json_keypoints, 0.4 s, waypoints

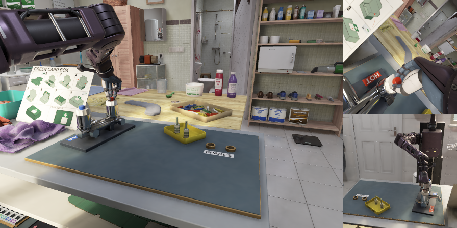R 650 -36 956, 0 0 -100, 99 17 0, 15, tips 13 24 104, 20 51 105, 5 53 105, -9 36 47, -18 35 43. Base. Camera -88 -573 1155, 90 32 -30, 34 -94 -1
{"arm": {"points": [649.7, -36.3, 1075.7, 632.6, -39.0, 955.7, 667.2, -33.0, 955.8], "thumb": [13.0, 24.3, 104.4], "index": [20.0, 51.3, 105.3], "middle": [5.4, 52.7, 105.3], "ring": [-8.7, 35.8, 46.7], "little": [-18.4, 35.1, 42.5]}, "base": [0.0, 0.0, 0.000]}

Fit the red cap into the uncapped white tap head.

{"arm": {"points": [648.2, -37.2, 1084.8, 628.0, -40.5, 964.7, 668.9, -33.5, 964.8], "thumb": [12.9, 24.6, 103.4], "index": [19.7, 53.5, 104.6], "middle": [5.4, 54.3, 104.4], "ring": [-8.7, 34.9, 51.0], "little": [-17.7, 34.1, 46.0]}, "base": [0.0, -0.1, 0.000]}
